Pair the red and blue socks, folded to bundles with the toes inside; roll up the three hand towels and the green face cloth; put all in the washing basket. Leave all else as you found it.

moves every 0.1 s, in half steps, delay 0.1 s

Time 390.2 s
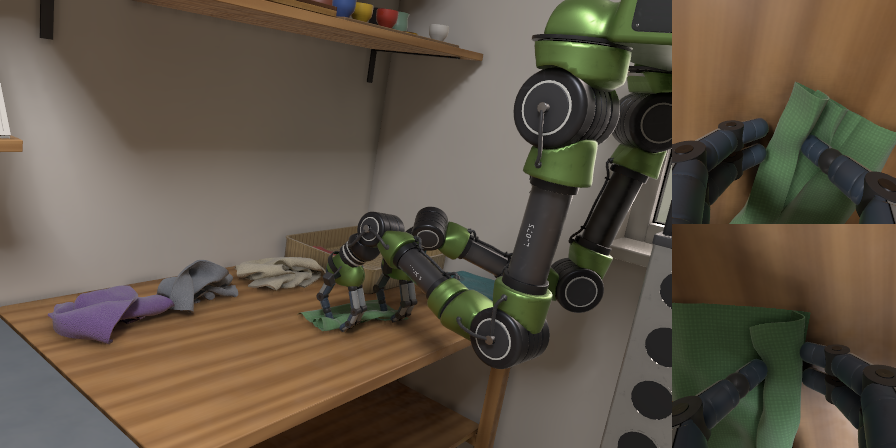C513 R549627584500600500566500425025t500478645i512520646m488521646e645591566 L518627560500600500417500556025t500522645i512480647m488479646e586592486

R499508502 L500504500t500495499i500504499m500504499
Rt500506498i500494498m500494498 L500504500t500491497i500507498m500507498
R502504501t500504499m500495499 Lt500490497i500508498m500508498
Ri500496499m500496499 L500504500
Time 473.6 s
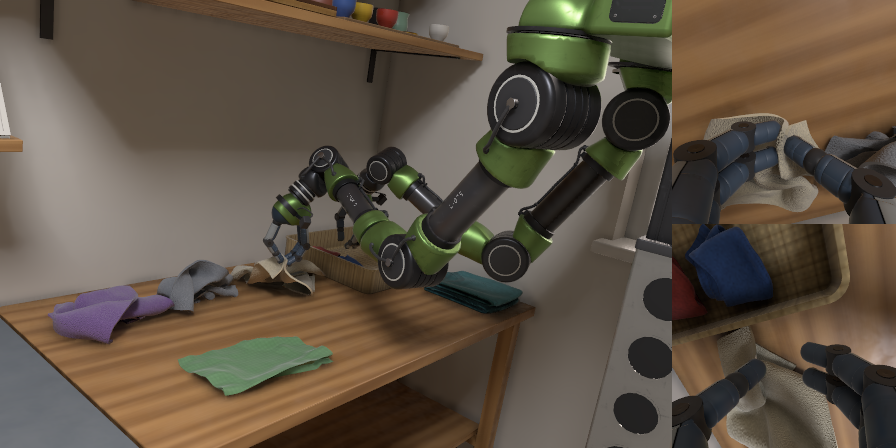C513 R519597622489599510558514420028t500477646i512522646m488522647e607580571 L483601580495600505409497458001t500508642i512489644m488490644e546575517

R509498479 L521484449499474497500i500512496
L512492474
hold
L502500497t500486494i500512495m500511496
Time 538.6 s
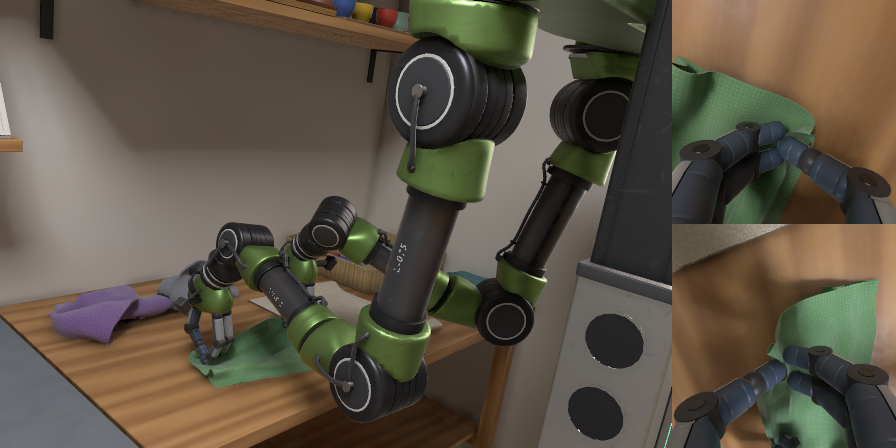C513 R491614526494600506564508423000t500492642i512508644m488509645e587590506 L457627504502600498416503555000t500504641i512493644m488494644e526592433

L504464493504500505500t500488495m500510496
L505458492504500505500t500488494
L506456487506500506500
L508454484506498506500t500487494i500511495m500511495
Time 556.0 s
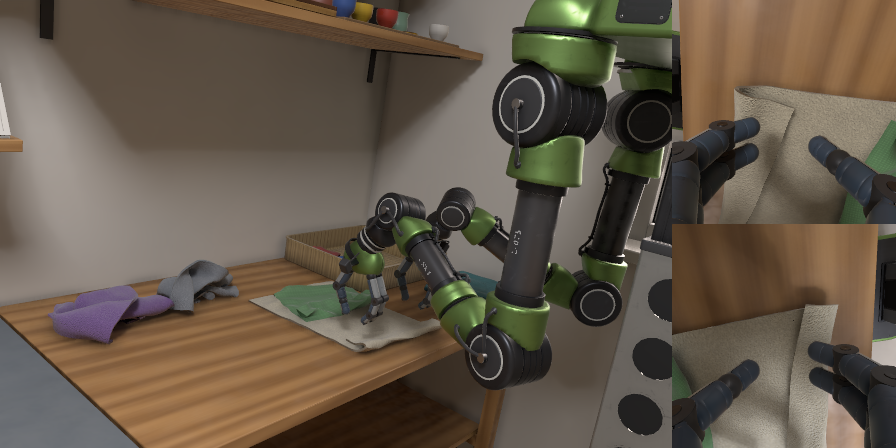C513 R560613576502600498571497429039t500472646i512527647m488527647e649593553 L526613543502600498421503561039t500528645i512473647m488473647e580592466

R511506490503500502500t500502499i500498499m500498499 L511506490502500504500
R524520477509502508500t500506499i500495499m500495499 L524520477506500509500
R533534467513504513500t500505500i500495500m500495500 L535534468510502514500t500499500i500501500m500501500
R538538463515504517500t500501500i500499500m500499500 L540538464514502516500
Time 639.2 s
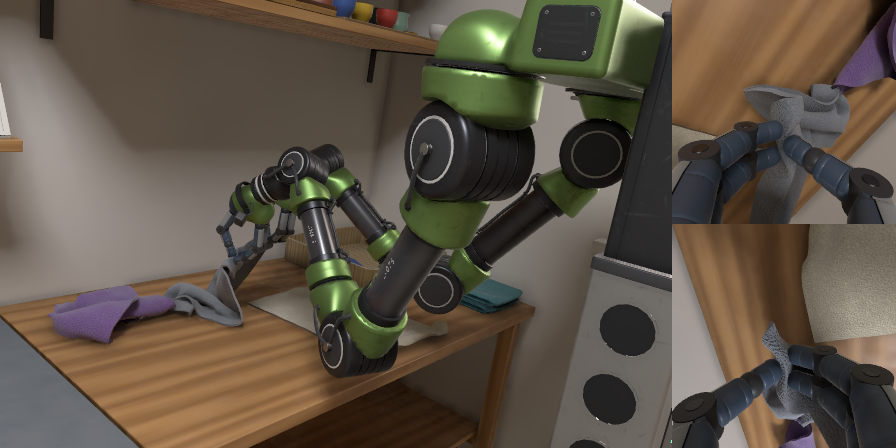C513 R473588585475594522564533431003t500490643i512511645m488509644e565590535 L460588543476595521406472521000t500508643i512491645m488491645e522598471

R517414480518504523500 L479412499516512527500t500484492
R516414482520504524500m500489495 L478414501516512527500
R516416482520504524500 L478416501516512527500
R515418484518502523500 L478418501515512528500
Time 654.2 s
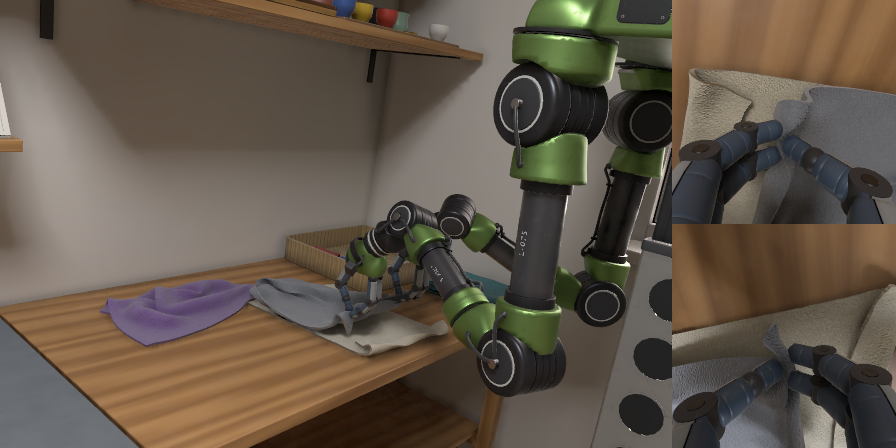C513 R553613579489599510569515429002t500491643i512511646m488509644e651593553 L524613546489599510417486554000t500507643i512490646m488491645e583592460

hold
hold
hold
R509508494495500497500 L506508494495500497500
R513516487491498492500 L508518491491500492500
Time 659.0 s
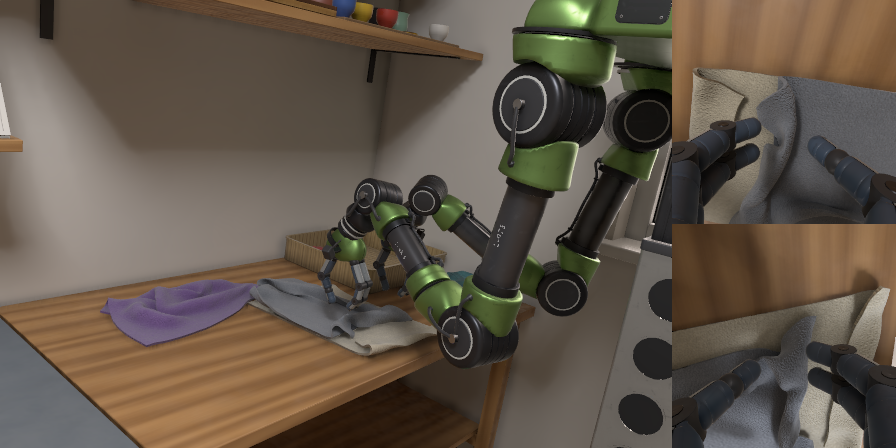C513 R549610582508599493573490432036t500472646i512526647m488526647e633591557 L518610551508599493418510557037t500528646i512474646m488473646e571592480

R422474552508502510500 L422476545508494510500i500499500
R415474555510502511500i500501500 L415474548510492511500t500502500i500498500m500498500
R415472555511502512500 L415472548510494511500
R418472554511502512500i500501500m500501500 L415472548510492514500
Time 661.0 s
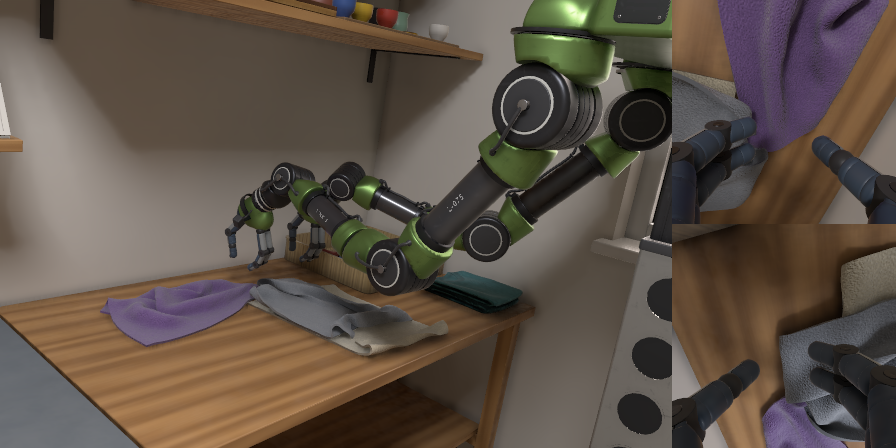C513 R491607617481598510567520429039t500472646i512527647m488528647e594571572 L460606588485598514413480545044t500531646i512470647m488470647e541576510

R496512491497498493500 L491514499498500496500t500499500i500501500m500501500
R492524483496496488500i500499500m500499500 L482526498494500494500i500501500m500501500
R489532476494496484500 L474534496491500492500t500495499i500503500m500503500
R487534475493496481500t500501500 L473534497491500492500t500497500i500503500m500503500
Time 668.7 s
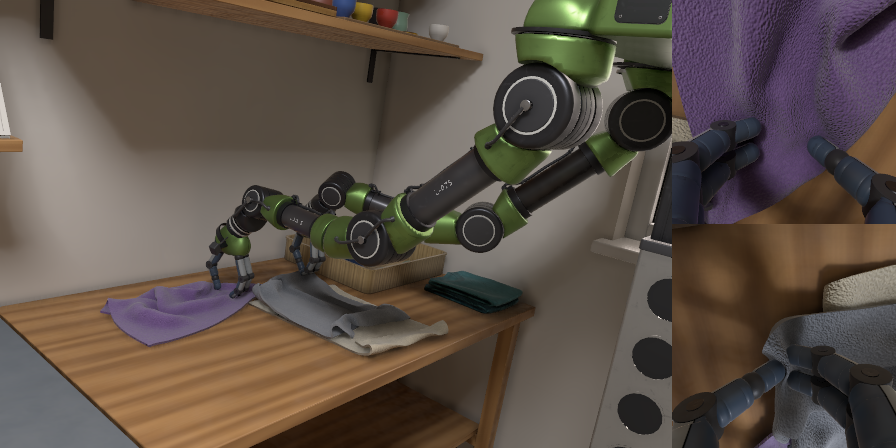C513 R495617617497600502572503431000t500492642i512510644m488509645e590567574 L451626588497600502412496547037t500528646i512473647m488473647e530565517

R531480529503502502500 Lm500501500
R531482529i500488495m500488495
R531484529504502500500t500514493
R531484529
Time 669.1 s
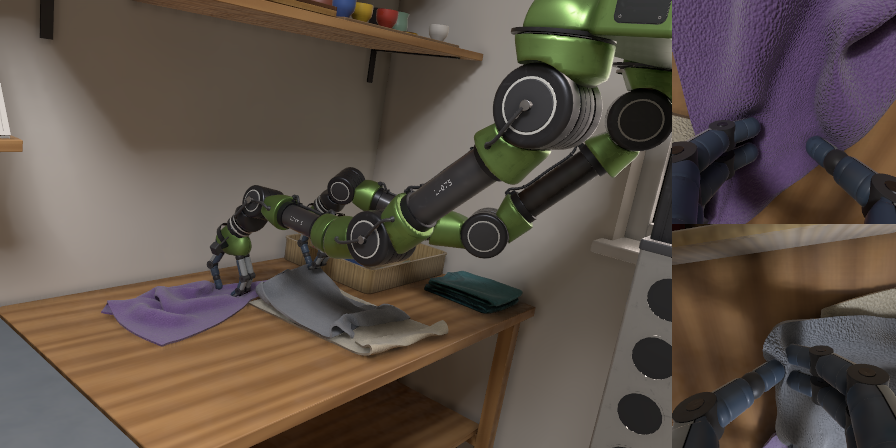C513 R499614621496600503572505431000t500492642i512509645m488509645e594570575 L452626588498600503412497547036t500526645i512473647m488472647e530565517

R531486529503502502500 Lt500504501m500502499
R531486529
R531486529503502502500 Lt500505501i500501500m500503499
R528486527 Lm500502500
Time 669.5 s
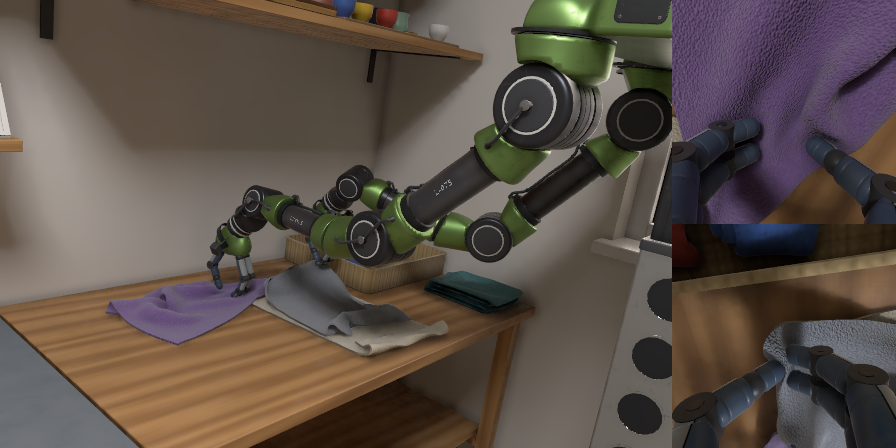C513 R504612625494600504571507430000t500492642i512509645m488509645e597572576 L452626588497600503412497547036t500526645i512472647m488473646e530565517

R528488527
R522490521503502499500
L496506491t500506502
Lm500501501
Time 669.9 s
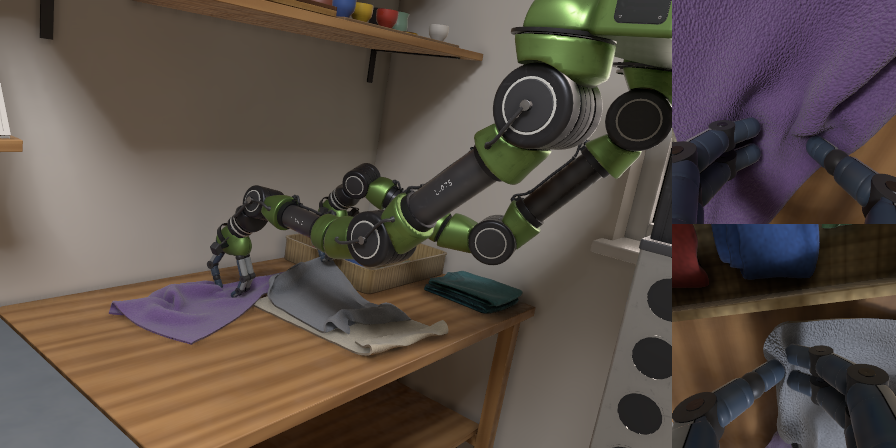C513 R507610628493600505571508430000t500492642i512509645m488509645e600573577 L452626588497600503412496547036t500527645i512473646m488474646e530565517

Li500501500
R506498506 Lt500505501m500500501
Lt500506501
hold
Li500502500
R504498505
R499502502 L498506492
R494506498 L498504492t500506501m500499500
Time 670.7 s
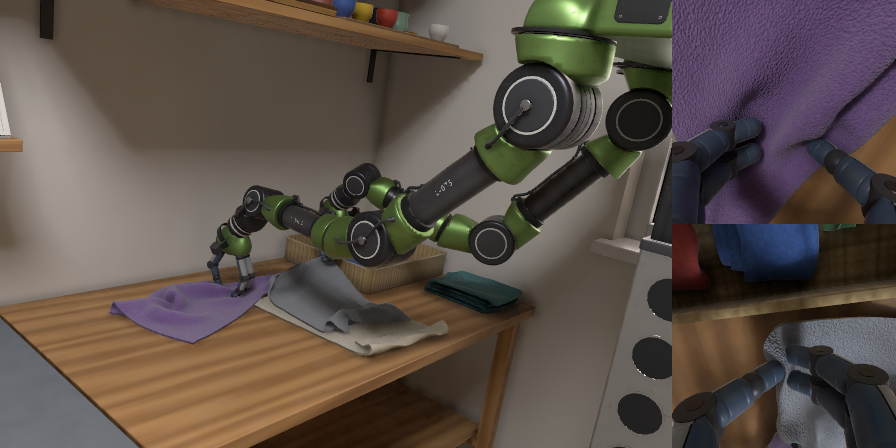C513 R507611628494600506570508430000t500492642i512509645m488509645e600574577 L452626588497600503412496547036t500527646i512473647m488474647e530566517

R493508496 L498500492
R493506496 L498494492499500502500t500509500i500498500m500495500
R495504497 L500484493501500503500t500509500i500497500m500494500
R497504498 L503474495502500504500t500511500i500493500m500492500
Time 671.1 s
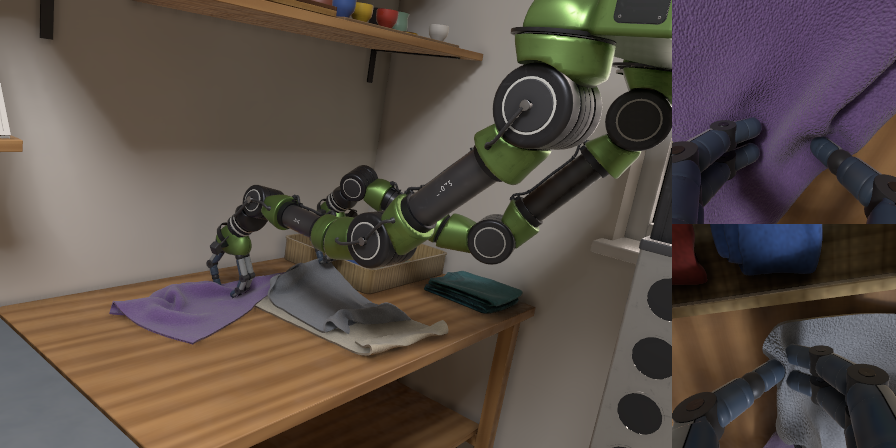C513 R505612628494600506570508429000t500492642i512509645m488509645e599573576 L452625588497600503412496547042t500532646i512473647m488472647e531566517

L507464497502500504500t500508500i500495500m500495500
R502502497 L509462501502500504500i500493500m500495500
L512460503502500504500t500499500
R503502499 L518462509505500503500t500500499i500494500m500495500
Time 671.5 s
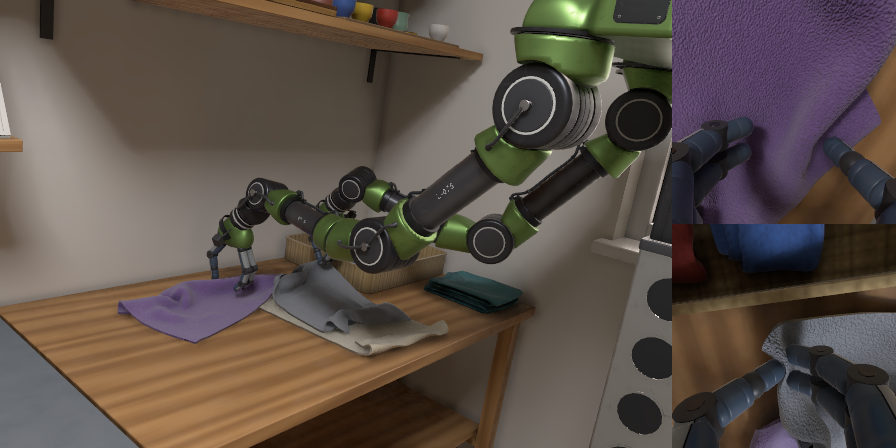C513 R505613628494600506570508429000t500492642i512509645m488509645e599573576 L452621587495600504412494547057t500541646i512467647m488466647e532568516

R500502500499500502500 L531464515507502500500t500499500
R502500501498500503500 L543468522512502496500t500504500i500493500m500494500
R503498499497500505500 L551468528513502494500i500495500m500495500
R503498499495500504500 L554470530513502494500t500506500i500493500m500493500
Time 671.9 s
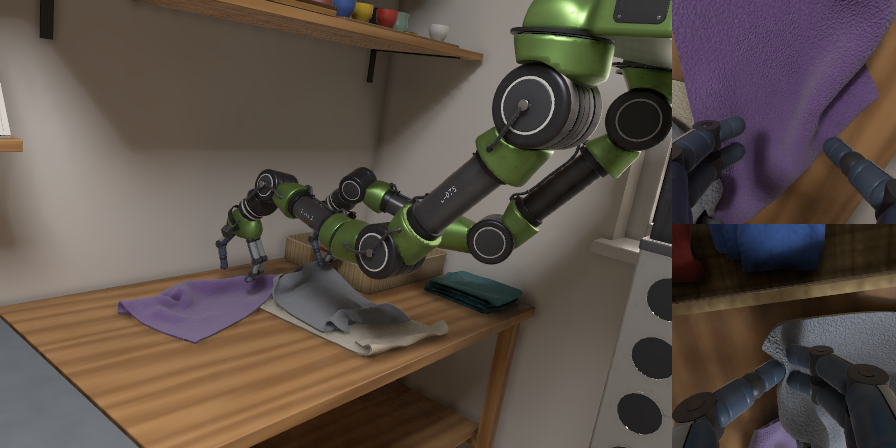C513 R505613628493600505570508429000t500492642i512509645m488509645e599573576 L456615590495600508412491547062t500540645i512461647m488461647e535570515

R503498499495500504500 L556470531513502494500
R503498499495500504500 L558470532513504494500t500506500i500494500m500493500
R503498499497500505500 L556470531514504492500t500505500i500495500
R502498501498500503500 L548474526512502493500
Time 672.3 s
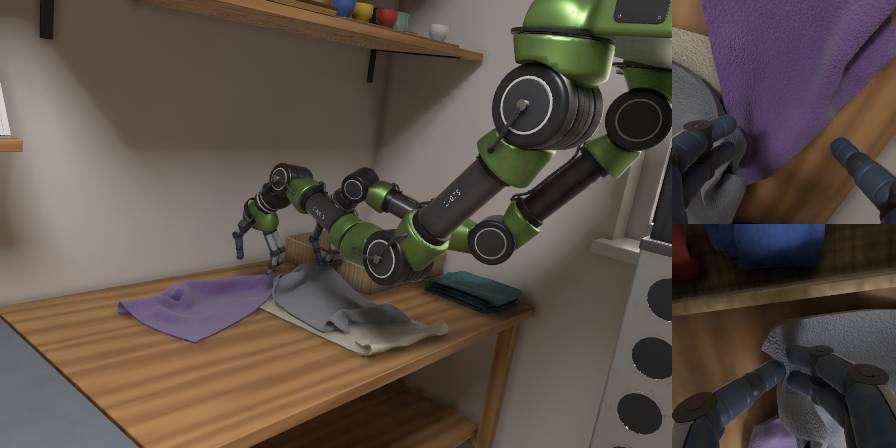C513 R505613628491600503570508429000t500492642i512509645m488509645e600573577 L466610595498599516413490548075t500546645i512455647m488454647e539573514

L531482518
hold
hold
hold
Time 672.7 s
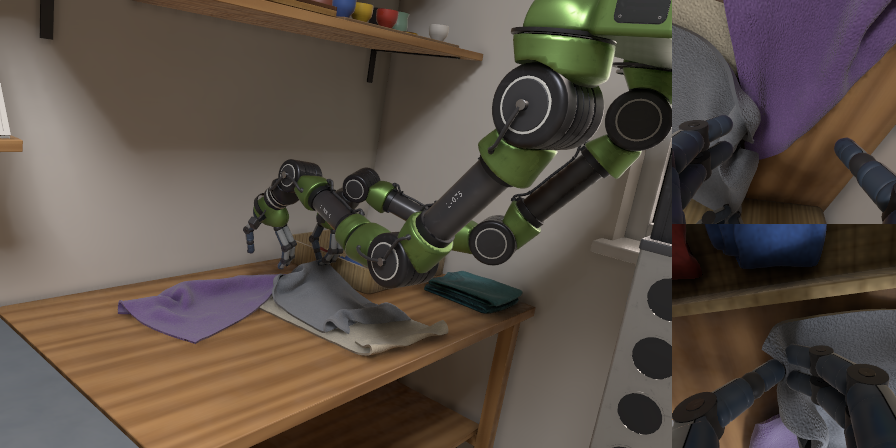C513 R505613628490599502570508429000t500492642i512509645m488509645e600574577 L472606599501598521413490548081t500550646i512451647m488451647e541574514

L492510505494500501500t500497500i500502500m500502500
L485522509489502502500t500496500i500503500m500503500
L479530515485502502500t500497500
R503500499 L476532515483502501500t500496500i500504500m500504500
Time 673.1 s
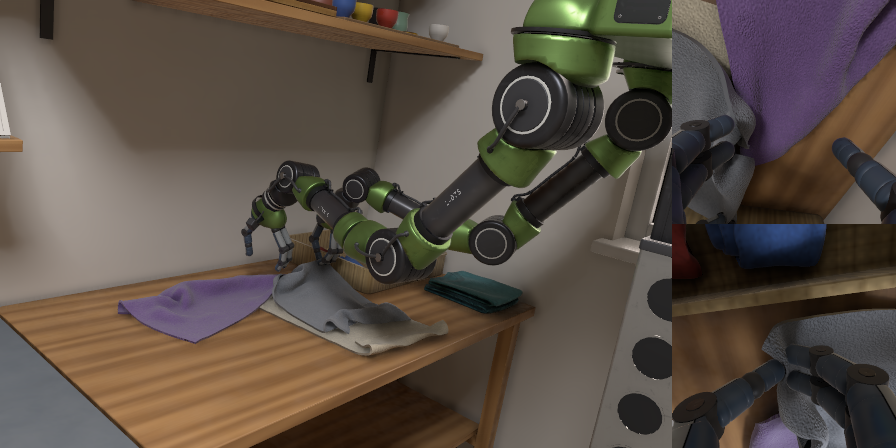C513 R505613628490599502570509429000t500492642i512509645m488509645e600574577 L471608600501598518413492549078t500548645i512452647m488453647e540572516

L476530515482500503500t500488499i500509500m500509500
L480532513482500503500t500499500i500501500m500501500
L486532510486500500500t500491499i500508499m500508499
L491532506489500498500t500502500i500501500m500501500
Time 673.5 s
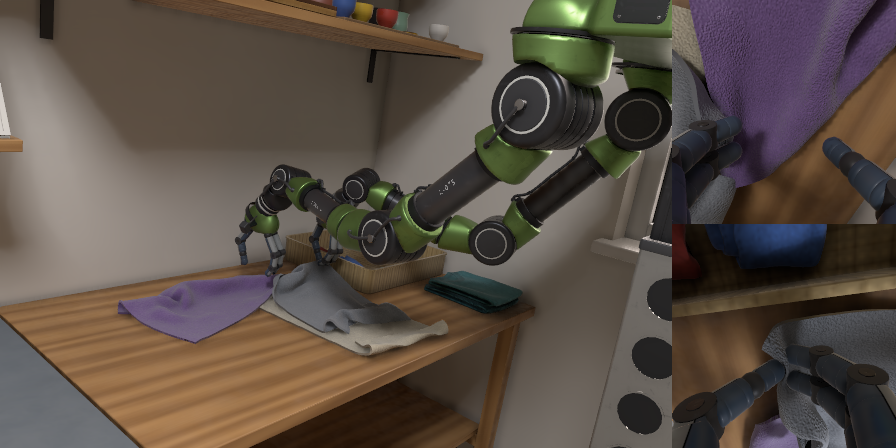C513 R505613628490599502570509429000t500492642i512509645m488509645e600574577 L466615603500600506413497550066t500541645i512458647m488458647e536566522

L496532502492500497500
L499530502492500497500i500498500m500498500
L500532500492500497500
L500528500494500498500i500499500m500499500
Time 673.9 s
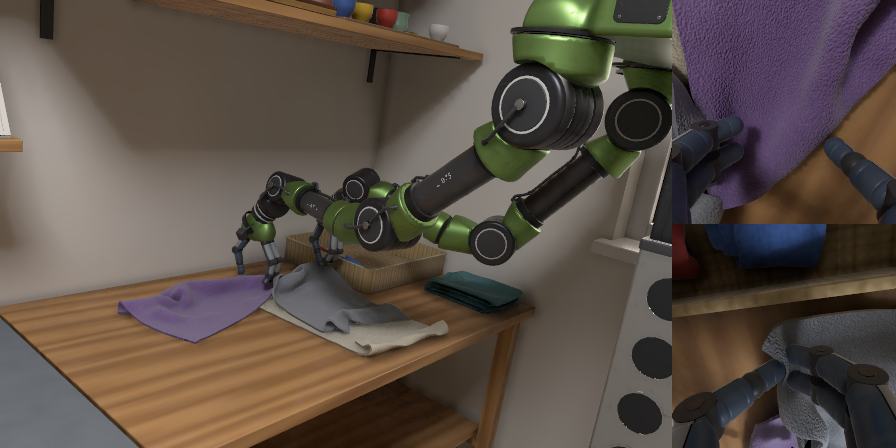C513 R505613628490599502570508429000t500492642i512509645m488509645e600574577 L465621604502600501413502550065t500541645i512460646m488460646e533561526

L501522498496500500500
hold
hold
hold
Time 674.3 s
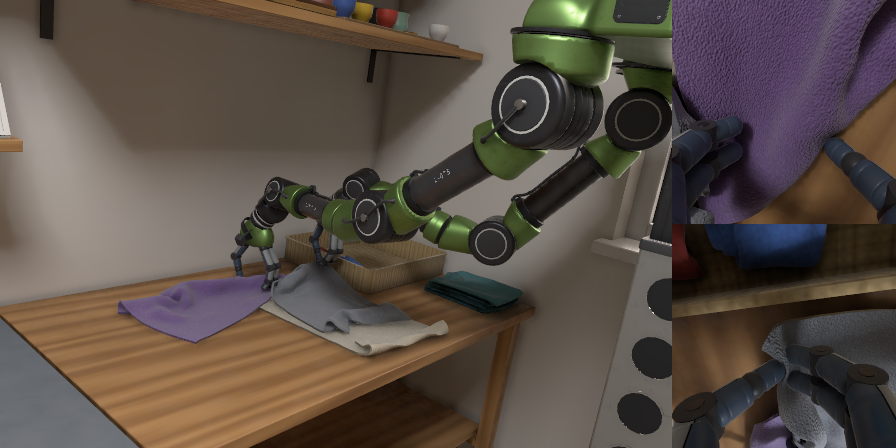C513 R505613628490599502570508429000t500492642i512509645m488509645e600574577 L465625604503600498413503550066t500542645i512459646m488459646e532558528

hold
hold
hold
L502496497
hold
hold
L504498498
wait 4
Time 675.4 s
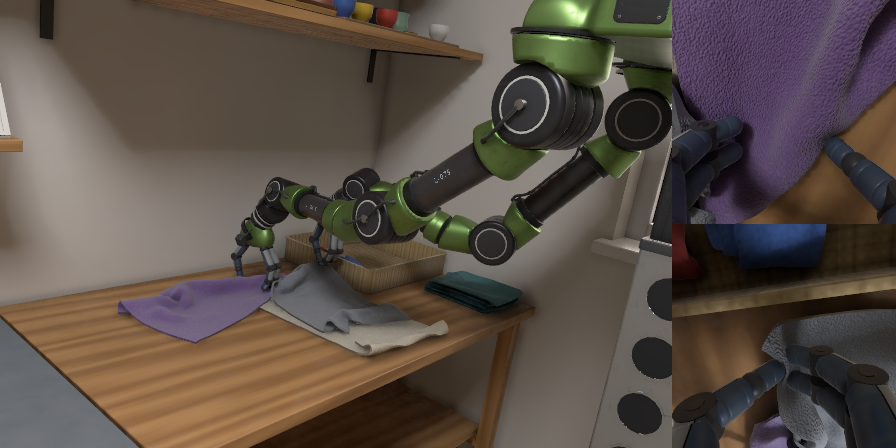C513 R505613628490599502570508429000t500492642i512509645m488509645e600574577 L465624603503600498413503550066t500542645i512459646m488459646e532558528

hold
L501502498
L501504498t500498500i500502500m500502500
L502506497t500493500i500505500m500505500
L502506497t500497500i500502500m500502500
L504506498t500494500i500505500m500505500
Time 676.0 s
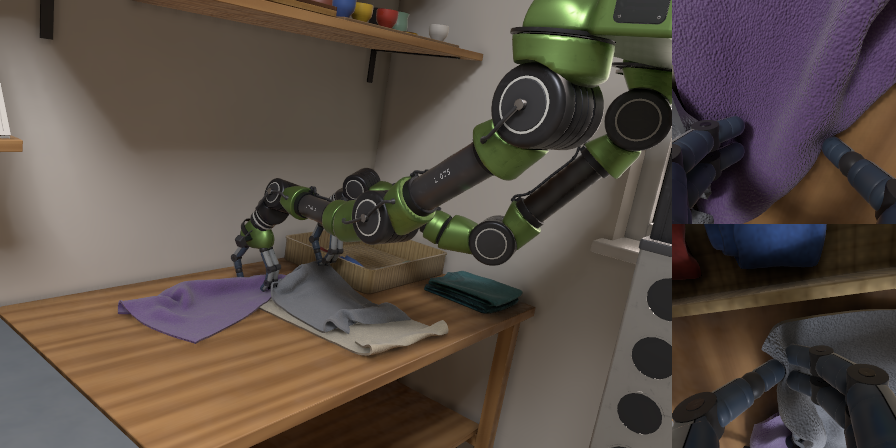C513 R505613628490599502570508429000t500492642i512509645m488509645e600574577 L465625603503600498413503550060t500538645i512462647m488462646e532558528

L504506498t500495500i500504500m500504500
L504506498t500497500
L502506497t500498500i500503500m500503500
L502506497
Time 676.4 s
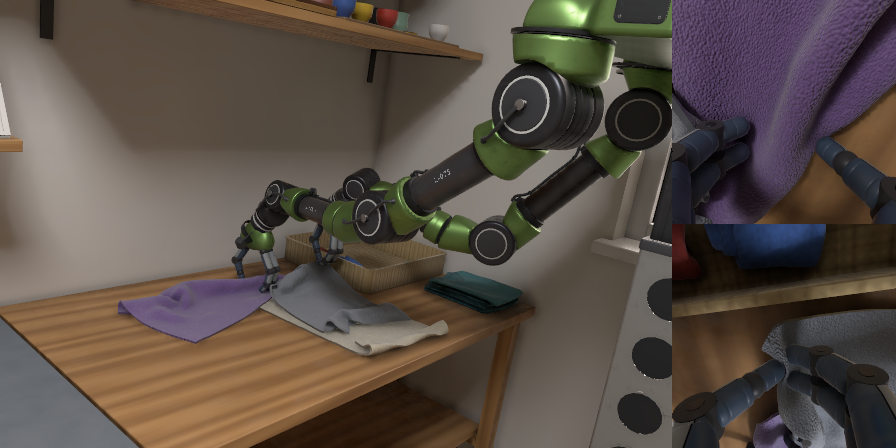C513 R505613628490599502570509429000t500492642i512509645m488509645e600574577 L465626603502600498413503550053t500534645i512465647m488465647e532558528

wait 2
Li500501500m500501500
Lt500501500i500501500m500501500
Lt500503500i500499500m500499500
hold
Lt500504501
Li500498500m500498500
Lt500498500i500502500m500502500
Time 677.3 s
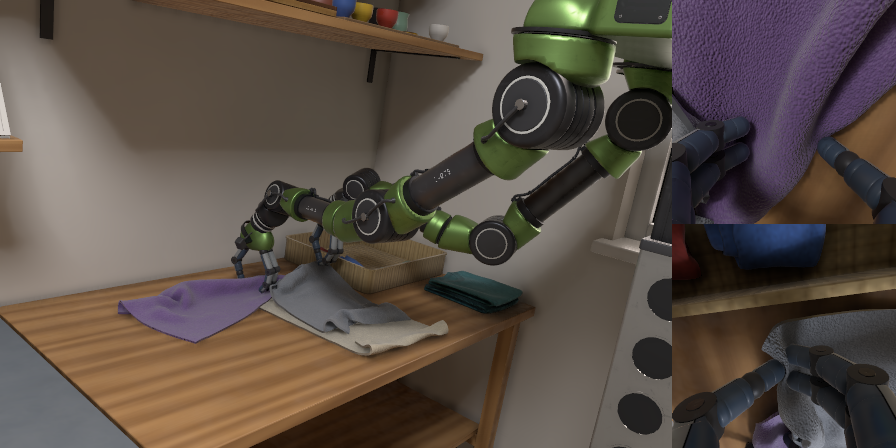C513 R505613628490599502570508429000t500492642i512509645m488509645e600574577 L465626604503600498413503550055t500537645i512465646m488465646e532558528

Lt500493499i500505500m500504500
Lt500489498i500508499m500508499
Lt500490498i500508499m500508499
Lt500489498i500510499m500511499
L501504498t500494499m500507499
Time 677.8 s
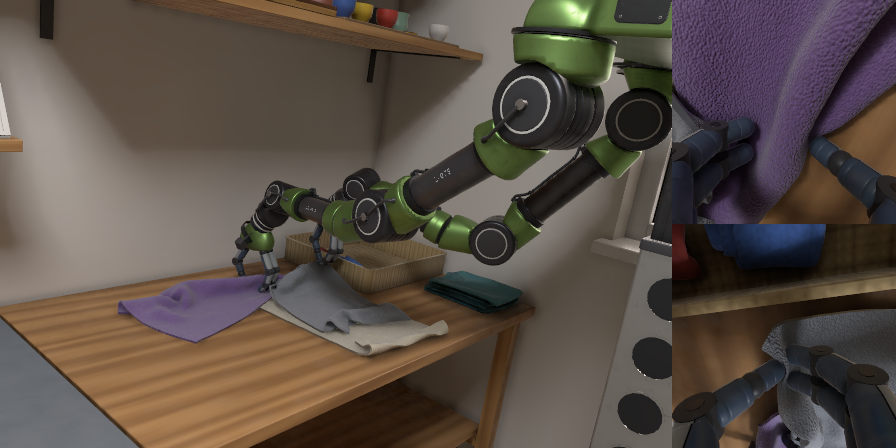C513 R505613628490599502570509429000t500492642i512509645m488509645e600574577 L465627603503600498413503550041t500528644i512469646m488469646e532558528

Lt500496500i500506500m500506500
Lt500499501
L502504497t500500501m500502501
Lt500501501
Lt500498500i500504500m500504500
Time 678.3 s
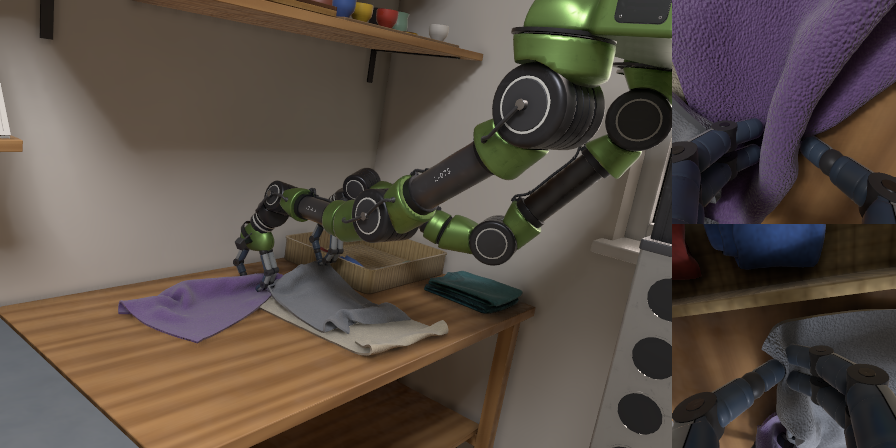C513 R505613628490599502570509429000t500492642i512509645m488509645e600574577 L465627604503600498413503550029t500522644i512475645m488475645e532557528

L502506497t500497500
Lt500492498i500508499m500508499
Lt500488496i500511498m500511498
Lt500484493i500515496m500515496
Lt500487495
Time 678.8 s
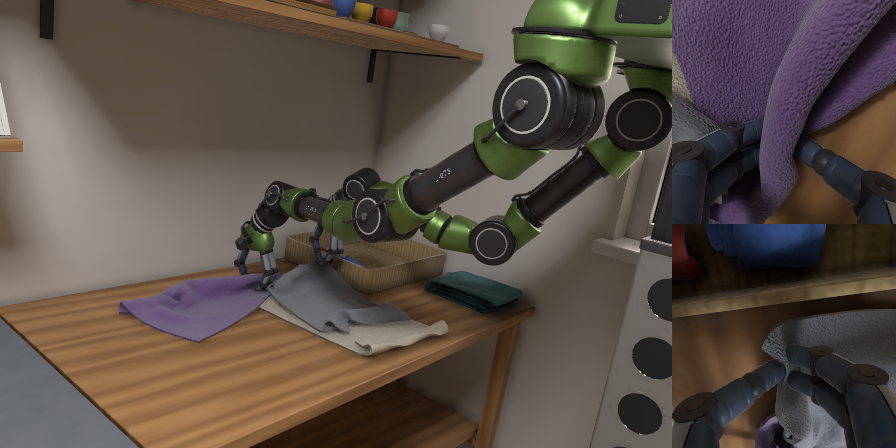C513 R505613628489599502570509429000t500492642i512509645m488509645e600574577 L465627604503600498413503550015t500514642i512483645m488482645e532557528

Lt500488496i500511497m500513497
Lt500492498m500511497
Lt500489495i500514495m500515495
Lt500489496
Lt500487494i500516494m500516494
Lm500516494
Lt500487494i500517494m500517494
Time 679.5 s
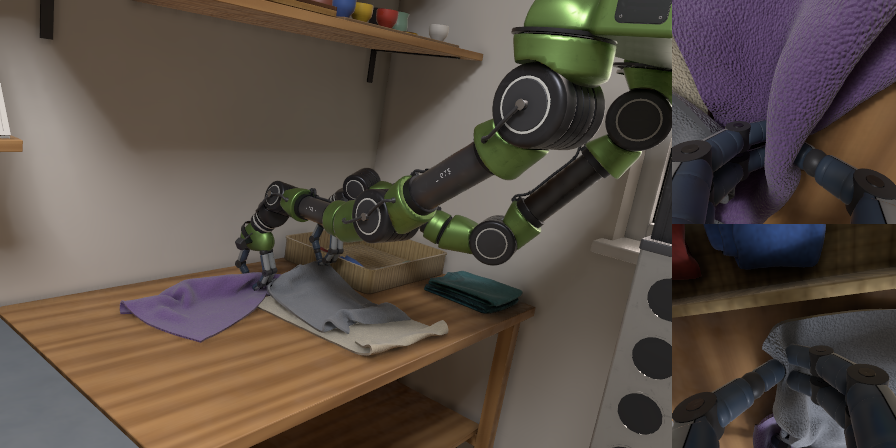C513 R505613628489599502570509429000t500492642i512509645m488509645e600574577 L465627604503600498413503550004t500507640i512486645m488486645e532557528

hold
hold
Lt500486493
Li500517493m500517493
L500504496
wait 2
Rt500517492i500486494m500486494 L503492495501500503500
Rt500518490i500485492m500485493 L504480493503500507500
Rt500519490i500484492m500484493 L504470493506502509500
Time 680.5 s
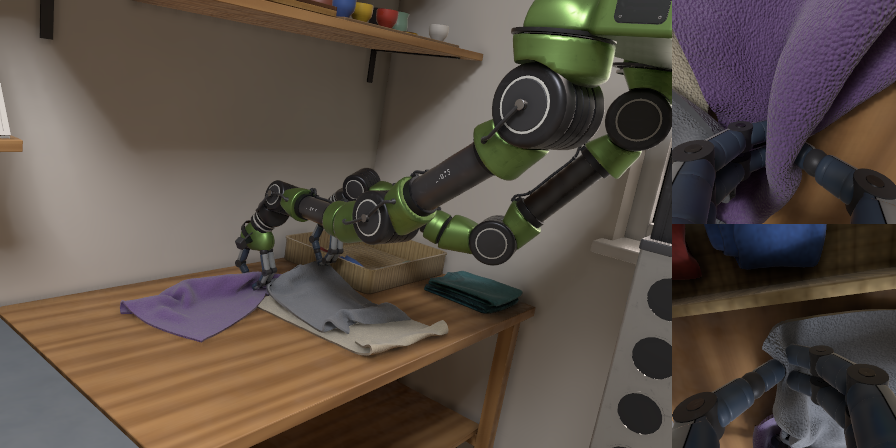C513 R505613628490599502570508429000t500492642i512509645m488509645e600574577 L465626603502600498413503550004t500507640i512487645m488486645e532558528

L504462493508502510500m500517493
R502496497 L508460491506500509500t500485493
L508460491506500509500
R501496498 L505458492506500509500m500517493
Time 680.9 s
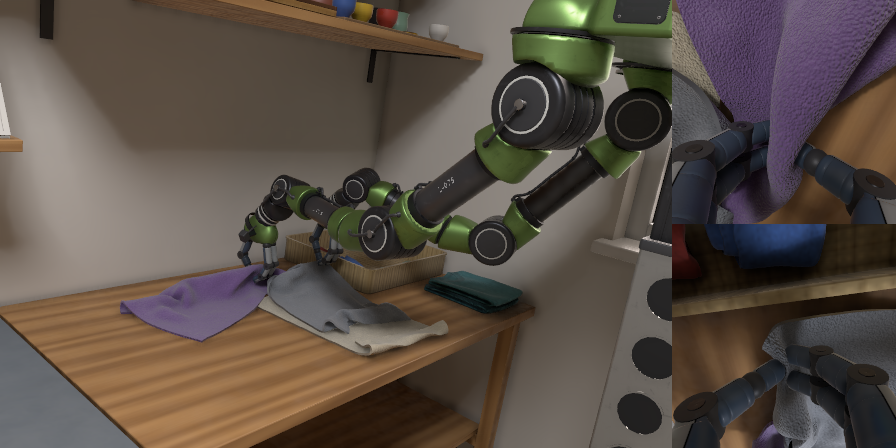C513 R505613628490599502570508429000t500492642i512509645m488508645e600574577 L465621603497600502414497550004t500508641i512487645m488486645e536564524

L504462490506500509500
L504472493506500506500
hold
hold
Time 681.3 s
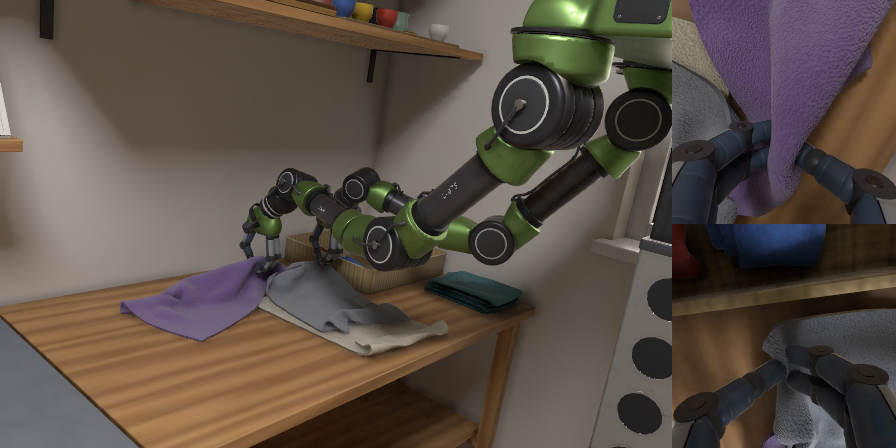C513 R505613628490599502570508429000t500492642i512509645m488508645e600574577 L466615601492600506414490550004t500508641i512487645m488486645e539568521

hold
L501498498i500516493
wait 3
R504496498 Lt500484492
hold
hold
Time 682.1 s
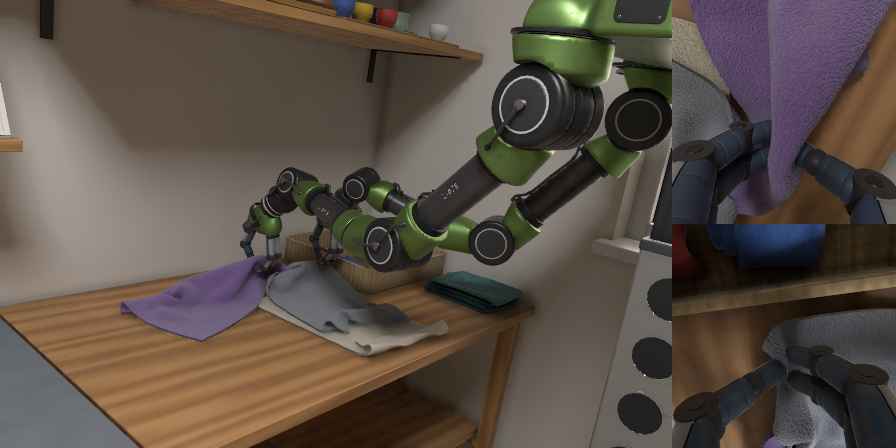C513 R505613628490599502570508429000t500492642i512509645m488508645e600574577 L466614601492599507414490550004t500508641i512487645m488486645e539568520

hold
L501498498
L498498496
L494496494
R501498498 L492496490
L490496489
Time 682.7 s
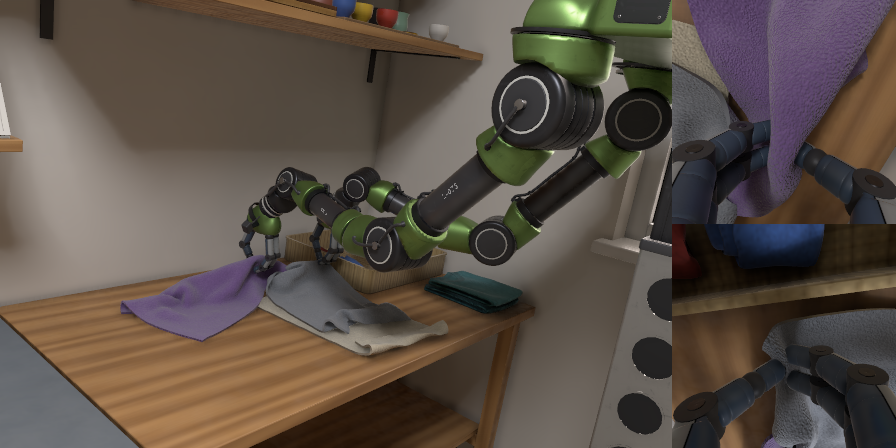C513 R505613627490599502570508429000t500492642i512509645m488508645e600574577 L465614601492599506414490550004t500508641i512487645m488486645e538568520

L489496488
L489496488
L490496489
L490496489
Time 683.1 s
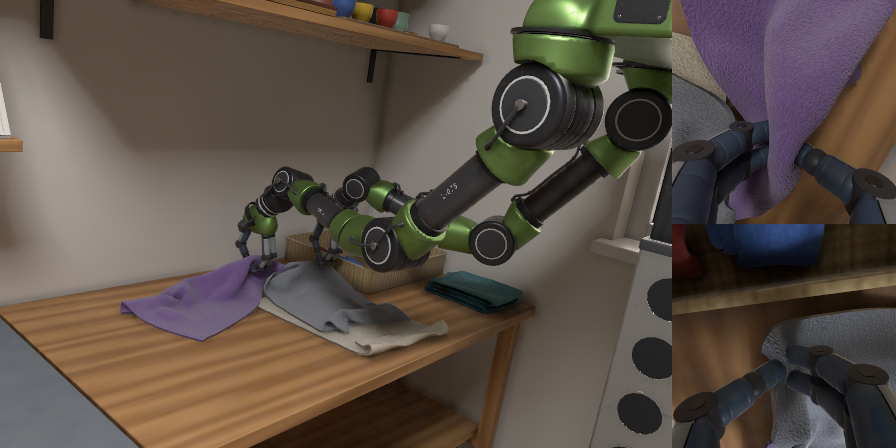C513 R505613627489599502570508429000t500492642i512509645m488508645e600574577 L463614599492599507414490550004t500508641i512487645m488486645e538568520

L490496489m500518492
L490496489
L490496489
L489496488
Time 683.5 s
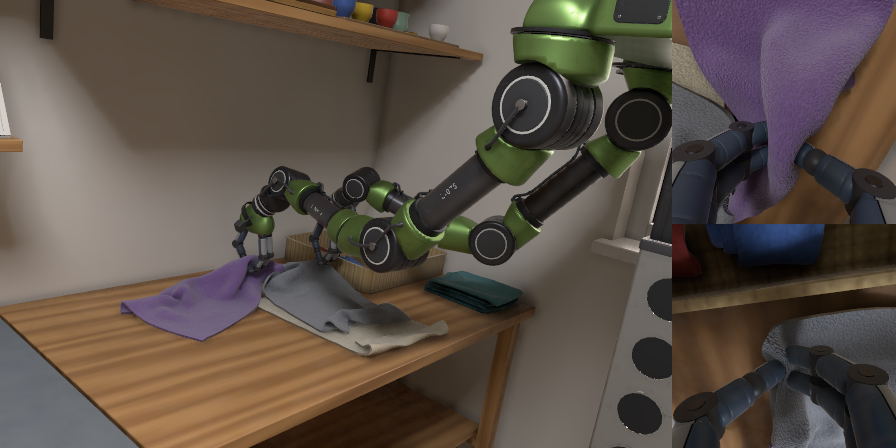C513 R505613627489599501570509429000t500492642i512509645m488508645e600574577 L462614598492599507414490550004t500508641i512487645m488486645e537568519

L489496488
L487496487
L487496487
L487496487
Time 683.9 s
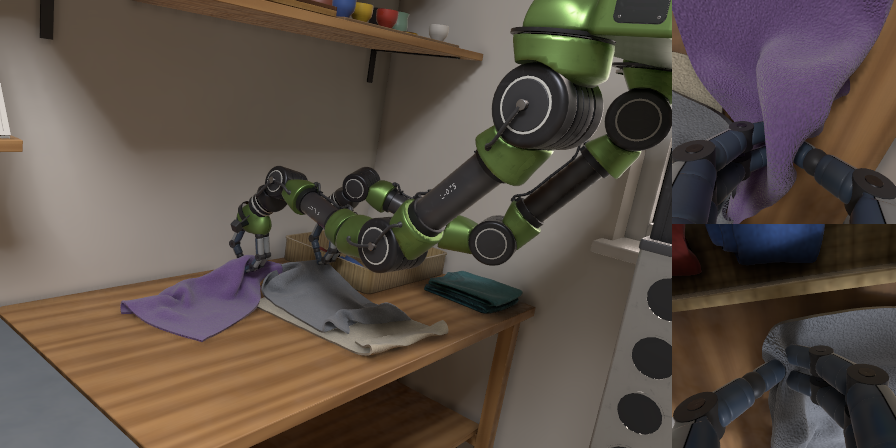C513 R505613627489599501570509429000t500492642i512509645m488508645e600574577 L460613597493599507414490550004t500508641i512487645m488486645e536568519

L487496487i500517493
L487496487
L485496486
L484496485
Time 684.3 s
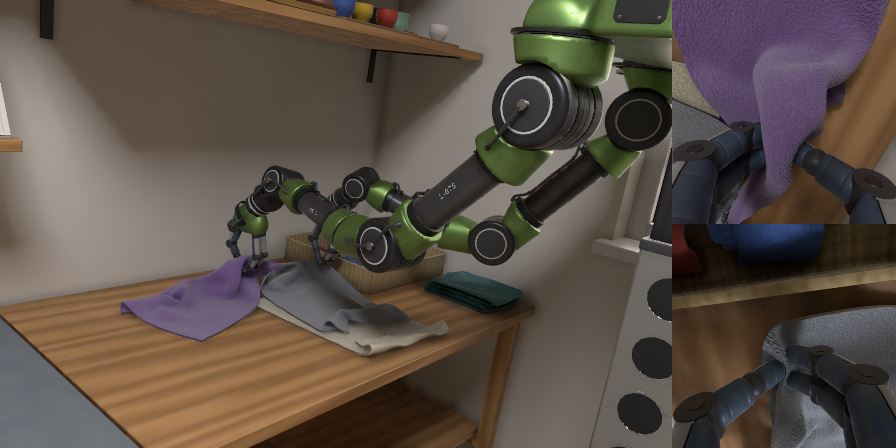C513 R504613627489599501570509429000t500492642i512509645m488508645e600574577 L458613595493599507414490550004t500508641i512488645m488486646e535568518

L484496485
L482496484
L483496482
L483494482
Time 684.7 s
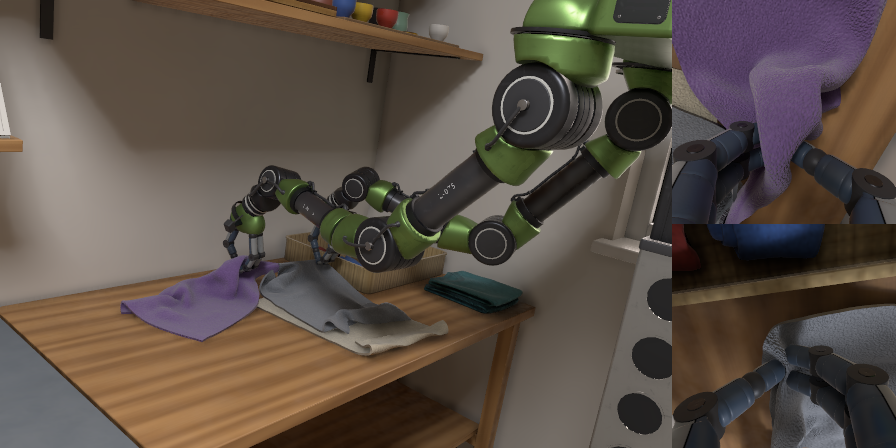C513 R504612626489599501570509429000t500492642i512509645m488508645e600574577 L457613594493599507414490550004t500508641i512488645m488485646e534568518

L481494481
L480494483
R503498499500500500500 L503498499500500500500
L506498502499500502500
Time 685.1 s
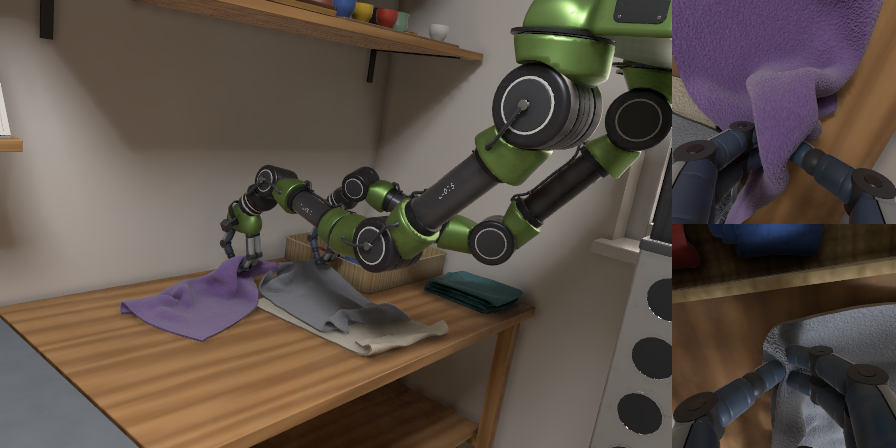C513 R504612626488599501570509429000t500492642i512509645m488508645e600574577 L455613593493600507414490550004t500507641i512487646m488484646e534568517

hold
L499498497
hold
hold
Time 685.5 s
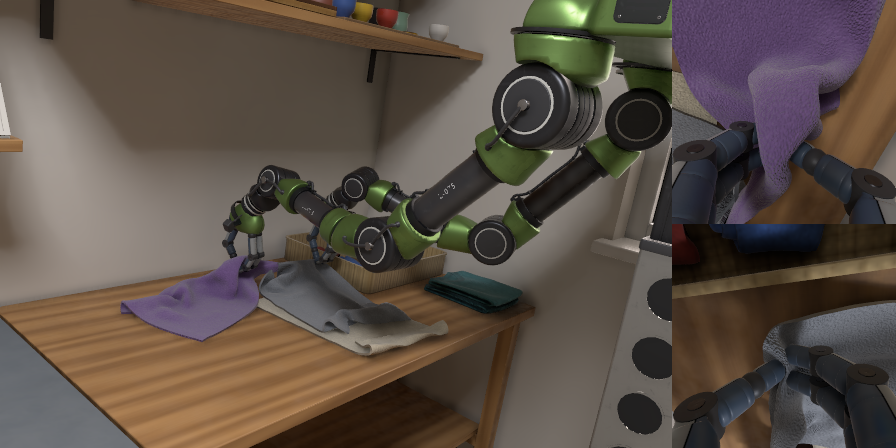C513 R503612626488599500570509429000t500492642i512509645m488508645e600573577 L456613594493600507414490551004t500507641i512487646m488484646e534568517

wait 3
L494496491499498502500
L490496489
L487496487
L485496486
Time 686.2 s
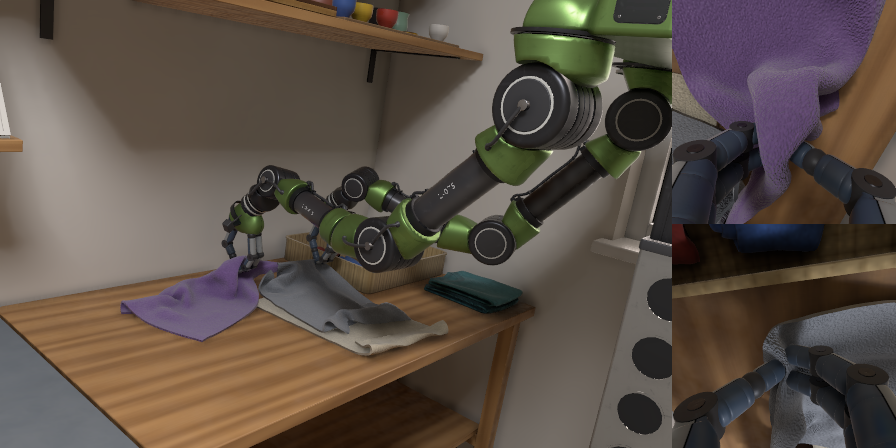C513 R503612626488599500570509429000t500492642i512509645m488508645e600573577 L456613593493600507414490550004t500507641i512487646m488484646e534568517

L485496483
L483496482
L483496482
L481494481
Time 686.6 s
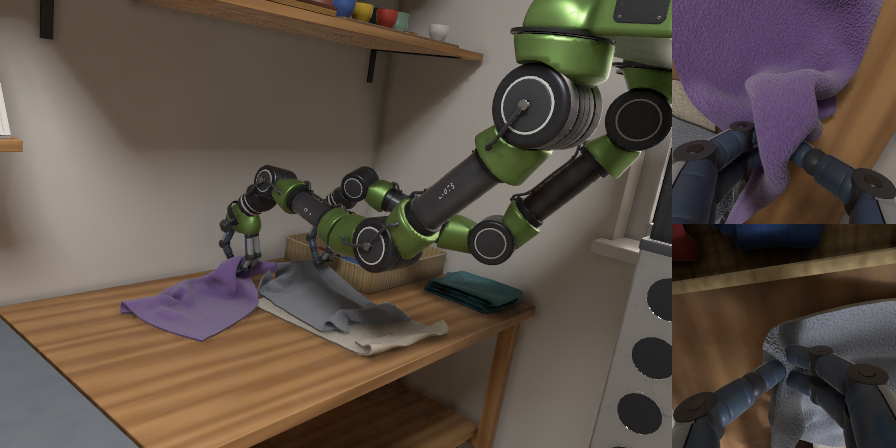C513 R503612625487599500570509430000t500492642i512509645m488508645e600573577 L455613592493600507414490550004t500507641i512487646m488484646e534568517

L481494481
L480494480
L478496479
L476496478
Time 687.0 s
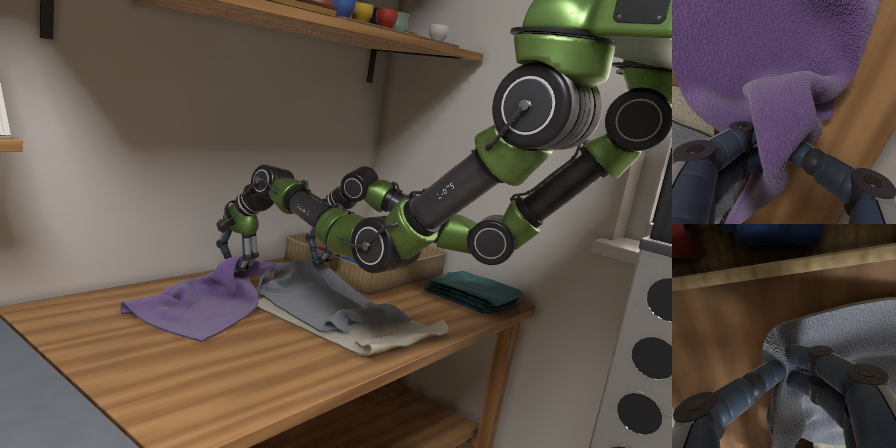C513 R502612625487599500570509430000t500492642i512509645m488508645e600573577 L453613591493600507414491550005t500507641i512487646m488484646e533568516

Ri500484492 L476494478
L476494478
L478494479i500518492
L479494477m500522491
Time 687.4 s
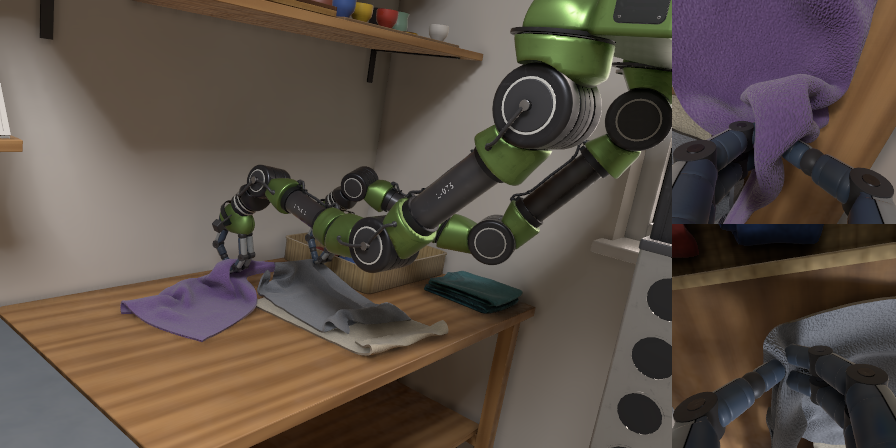C513 R502612625487599500570509430000t500492642i512509645m488508645e600573576 L451612589493600507414491550003t500505640i512487646m488483646e532568516

L477494476
L476494475
L475494477
L473494476t500487493
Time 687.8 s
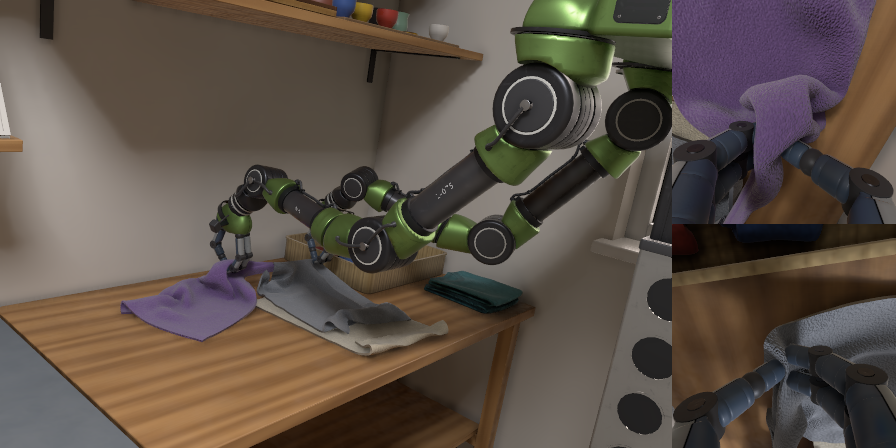C513 R502612624487599500570509430000t500492643i512509646m488508645e599573576 L450612588494600507414491550003t500505640i512487646m488483647e531568515

L473494476
L476494475
R503498499500500500500t500520489m500484492 L504498500499500502500
hold
